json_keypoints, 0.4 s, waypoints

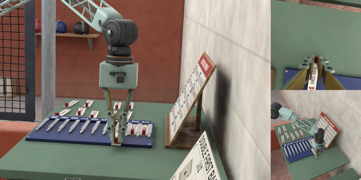R 860 -651 63, 0 -2 -100, -100 0 0, 11. Camera 1005 -2039 489, -6 98 -19, 100 7 4
{"arm": {"points": [860.8, -648.5, 183.2, 875.6, -651.2, 63.2, 844.9, -651.2, 63.3]}}

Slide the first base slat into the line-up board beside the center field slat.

{"arm": {"points": [859.6, -631.8, 171.2, 869.1, -634.3, 51.2, 849.1, -634.3, 51.2]}}
